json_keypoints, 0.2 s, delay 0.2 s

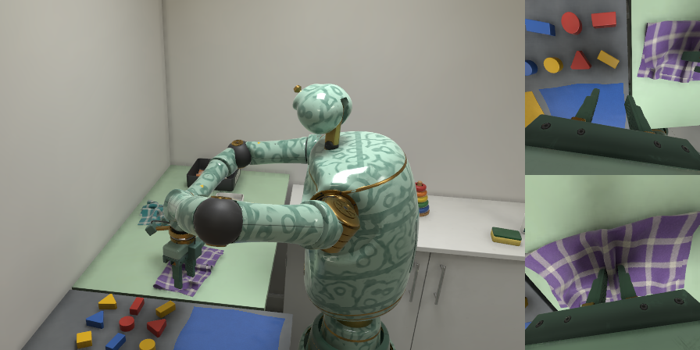R 507 20 14, 0 0 -100, -11 -99 0, 20. L 459 222 117, 1 -1 -100, -29 -96 0, 46. Base. Camera 128 1188 857, 13 -91 -40, -99 -15 3
{"right": {"points": [506.5, 20.5, 133.9, 509.3, 40.2, 13.8, 504.9, 0.2, 13.9]}, "left": {"points": [458.2, 222.5, 236.6, 449.4, 190.3, 116.7, 468.9, 253.5, 116.5]}, "base": [0.0, 0.0, 0.000]}

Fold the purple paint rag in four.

{"right": {"points": [506.6, 19.8, 129.4, 509.0, 36.5, 9.3, 505.2, 2.4, 9.4]}, "left": {"points": [458.8, 222.6, 236.3, 449.9, 190.3, 116.4, 469.4, 253.6, 116.2]}, "base": [0.2, 0.0, 0.000]}
